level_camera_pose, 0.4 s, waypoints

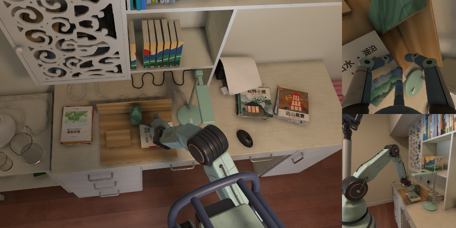R 35 1377 618, -12 75 65, 78 -33 53, 30, tips 0 -23 147, 20 12 147, -19 11 146. Base. Camera 1457, 7 90 43, 100 -8 0
R509844405488575565578467553030t500500500i500500500m500500500 B500500500

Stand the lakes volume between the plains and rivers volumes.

R508850412488577563577468555030t500499500
